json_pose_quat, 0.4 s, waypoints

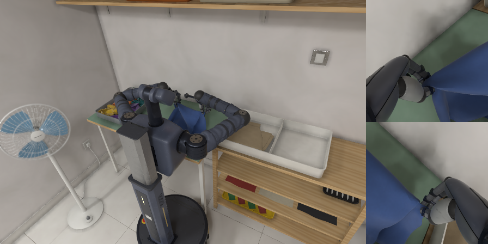R 542 3 928, -1 3 -100, 99 16 0, 0, tips 16 39 123, 20 53 125, 4 52 125, -13 47 122, -28 49 109. L 546 231 927, -1 -4 -100, -100 7 1, 4, tips 17 -37 124, 21 -57 126, 4 -55 125, -13 -51 122, -27 -51 109. Base. Camera -640 -687 1880, 64 48 -60, 54 -84 -9
{"right": {"position": [0.542, 0.003, 0.928], "rotation": [0.014, -0.650, -0.760, -0.009], "gripper": 0.000, "thumb": [0.016, 0.039, 0.123], "index": [0.020, 0.053, 0.125], "middle": [0.004, 0.052, 0.125], "ring": [-0.013, 0.047, 0.122], "little": [-0.028, 0.049, 0.109]}, "left": {"position": [0.546, 0.231, 0.927], "rotation": [0.015, 0.681, -0.732, 0.010], "gripper": 0.004, "thumb": [0.017, -0.037, 0.124], "index": [0.021, -0.057, 0.126], "middle": [0.004, -0.055, 0.125], "ring": [-0.013, -0.051, 0.122], "little": [-0.027, -0.051, 0.109]}, "base": [0.000, 0.000, 0.000]}

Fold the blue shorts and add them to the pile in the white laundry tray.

{"right": {"position": [0.575, 0.002, 0.896], "rotation": [0.013, -0.650, -0.760, -0.010], "thumb": [0.017, 0.049, 0.119], "index": [0.020, 0.047, 0.123], "middle": [0.004, 0.048, 0.124]}, "left": {"position": [0.578, 0.230, 0.896], "rotation": [0.014, 0.681, -0.732, 0.011], "gripper": 0.000, "thumb": [0.017, -0.052, 0.119], "index": [0.021, -0.046, 0.122], "middle": [0.004, -0.051, 0.123], "ring": [-0.013, -0.050, 0.121]}}
